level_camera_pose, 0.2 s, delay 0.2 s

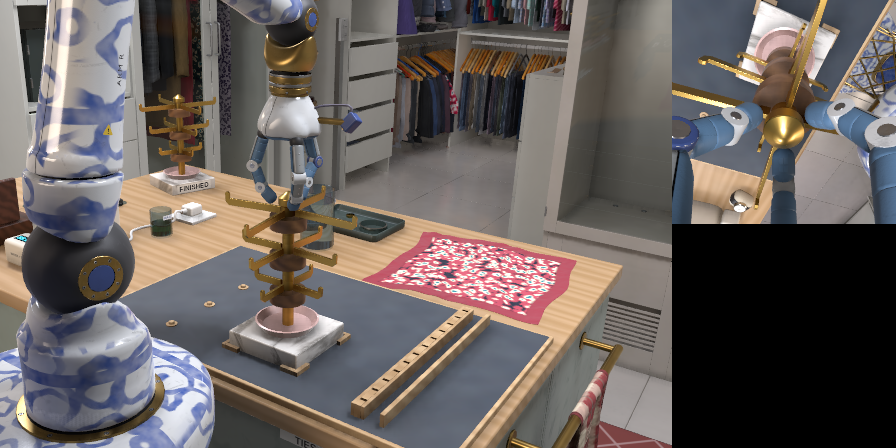R -60 314 1003, -1 100 1, -67 0 -75, 35, tips 0 -26 147, 23 13 147, -22 13 147. Base. Camera 572, 1 34 94, 100 -3 0
R485578501499600501433500425035t500500500i500500500m500500500 B500500500

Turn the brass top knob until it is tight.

R485578501499600501433500426025t500505500i495498500m505497500
